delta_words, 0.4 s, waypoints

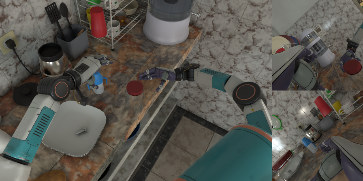R 90 805 684, -72 17 -67, -68 1 73, 93, tips 15 -10 122, 21 104 119, 4 105 123, -12 105 119, -28 101 99. L -104 628 570, 32 82 47, -46 57 -68, 93, tips 15 8 122, 21 -102 119, 4 -102 123, -12 -103 120, -28 -100 99. Camera 886, 3 79 62, 100 -4 0

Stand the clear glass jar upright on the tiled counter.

done
